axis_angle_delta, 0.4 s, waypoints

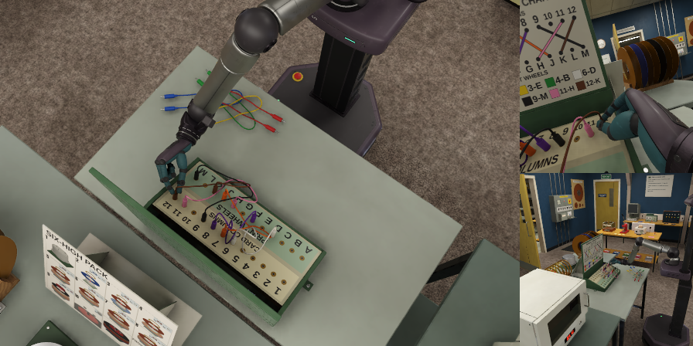R 750 -62 938, 66 64 -40, 75 -50 43, 0, tips 21 39 124, 16 56 125, 7 45 64, -10 41 57, -22 42 51. Base. Camera 912 356 2192, -25 -20 -95, -60 80 -1

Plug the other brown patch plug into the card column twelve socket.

position: 0.0 0.1 -0.3; rotation: 0.19 0.98 0.06 3.6; thumb: -0.5 0.6 -0.2; index: 0.1 -0.8 -0.2; middle: 0.0 -0.1 0.0; ring: 0.0 0.1 0.0; little: 0.1 -0.1 0.0
base: 0.0 0.0 0.0
